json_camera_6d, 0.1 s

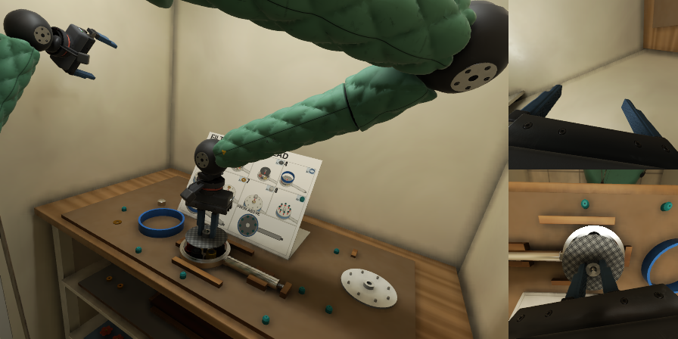R -126 165 738, -12 94 32, -96 -20 21, 23. L -463 -330 836, 25 -6 97, -67 71 22, 110. Base. Camera 486, 12 -94 -32
{"right": {"position": [-0.126, 0.165, 0.738], "rotation": [-0.260, 0.277, -0.925, -0.958, -0.195, 0.211], "gripper": 0.023}, "left": {"position": [-0.463, -0.330, 0.836], "rotation": [0.694, 0.706, -0.138, -0.673, 0.705, 0.222], "gripper": 0.110}, "base": [0.000, 0.000, 0.000]}

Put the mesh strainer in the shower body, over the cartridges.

{"right": {"position": [-0.127, 0.169, 0.739], "rotation": [-0.260, 0.278, -0.925, -0.958, -0.196, 0.211], "gripper": 0.020}, "left": {"position": [-0.463, -0.330, 0.836], "rotation": [0.694, 0.706, -0.139, -0.674, 0.705, 0.221], "gripper": 0.110}, "base": [0.000, 0.000, 0.000]}
